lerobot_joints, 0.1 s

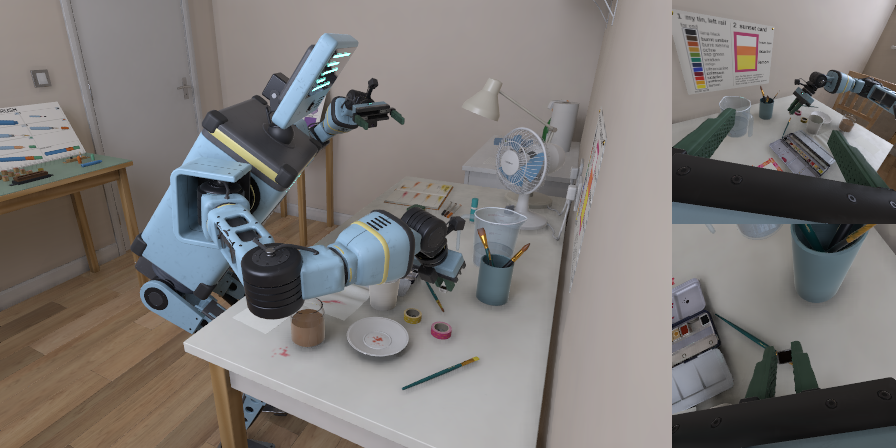R joints 120 58 -82 103 -85 60 -15, 595 -222 66, 30 47 -83, 85 -53 1, 18. L joints 48 82 25 133 -51 45 -20, 418 236 342, 48 -86 -19, -88 -48 -6, 110. Torso joints 242. Base. Camera 495 -1093 573, -15 91 -39, 99 16 -1
{"right_j1.pos": 120.4, "right_j2.pos": 57.6, "right_j3.pos": -81.6, "right_j4.pos": 103.3, "right_j5.pos": -85.0, "right_j6.pos": 60.1, "right_j7.pos": -14.7, "right_grip.pos": 17, "left_j1.pos": 48.4, "left_j2.pos": 81.7, "left_j3.pos": 25.2, "left_j4.pos": 132.6, "left_j5.pos": -50.9, "left_j6.pos": 44.8, "left_j7.pos": -19.5, "left_grip.pos": 100, "t1.pos": 241.8, "forward.pos": 0.0, "left.pos": 0.0, "turn_left.pos": 0.0}

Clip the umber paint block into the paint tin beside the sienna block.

{"right_j1.pos": 121.8, "right_j2.pos": 58.5, "right_j3.pos": -83.5, "right_j4.pos": 115.1, "right_j5.pos": -98.7, "right_j6.pos": 59.3, "right_j7.pos": 13.2, "right_grip.pos": 15, "left_j1.pos": 48.3, "left_j2.pos": 81.8, "left_j3.pos": 25.2, "left_j4.pos": 132.6, "left_j5.pos": -50.9, "left_j6.pos": 44.8, "left_j7.pos": -19.5, "left_grip.pos": 100, "t1.pos": 241.7, "forward.pos": -0.2, "left.pos": -0.1, "turn_left.pos": 0.0}
